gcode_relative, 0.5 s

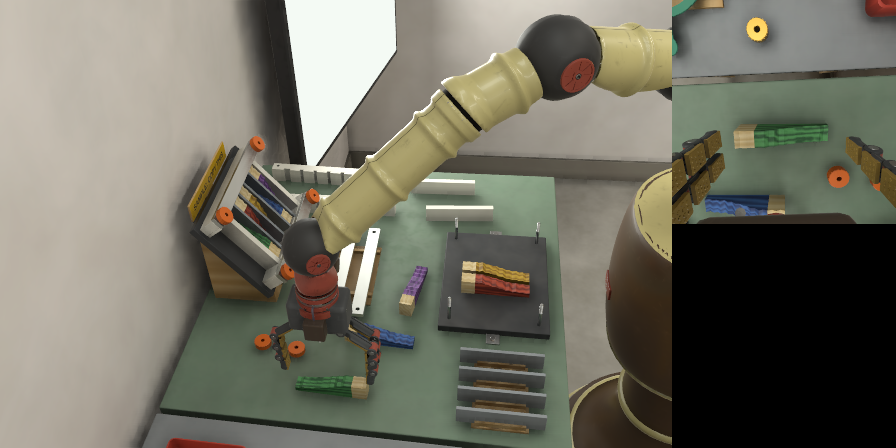R 686 356 56, 0 0 -100, 100 0 0, 132. Base. Camera 451 1081 1022, 20 -73 -65, -98 -19 -8

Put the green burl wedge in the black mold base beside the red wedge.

G91 G1 X0.6 Y1.3 Z-42.8 A0.1 B-0.2 C-1.9 S132.0
